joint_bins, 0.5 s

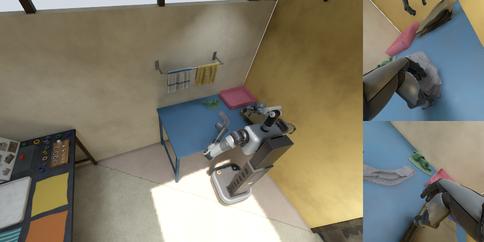R joints 5 60 -14 138 44 -76 31, 483 -224 156, 0 -1 -100, 95 32 -1, 50, tips 17 13 123, 27 80 125, 6 80 125, -16 80 121. L joints -2 48 -36 133 34 -55 3, 418 103 19, 6 -7 -100, -64 76 -9, 58, tips 16 -7 123, 27 -81 124, 6 -82 124, -16 -81 121. Torso joints 649. Base. Camera -526 926 1469, 62 -21 -75, -28 -96 5

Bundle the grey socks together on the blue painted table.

128 128 128 128 128 128 128 134 128 128 128 128 128 128 128 128 128 128 128 128 132 125 126 125 127 126 129 97 128 131 128 128 134 128 128 134 128 129 134 128 128 128 128 128
